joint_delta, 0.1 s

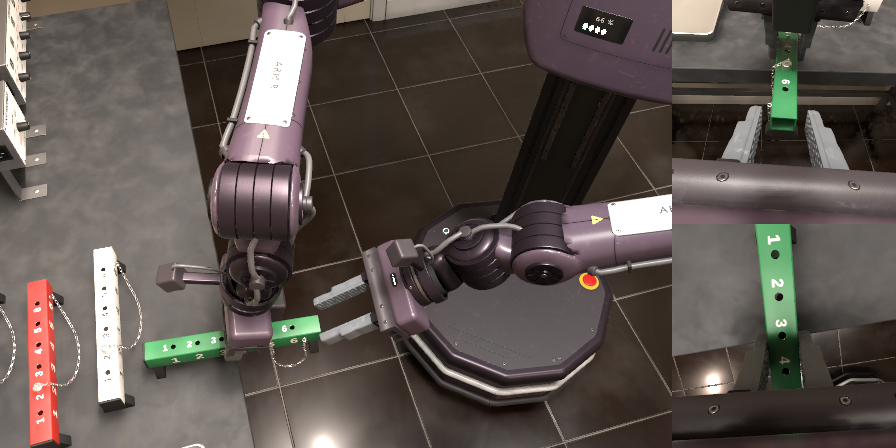R joints 90 34 -94 56 -83 -13 168, 643 -334 889, 15 -22 -96, -83 -56 0, 25. L joints 88 4 -114 80 -8 -17 -78, 573 -232 906, 48 -72 -50, -83 -56 0, 39. Torso joints 688. Camera 906 -80 1639, -53 -23 -82, -40 92 1

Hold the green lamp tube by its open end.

R500499501496499505496475 L480479494465514502493500
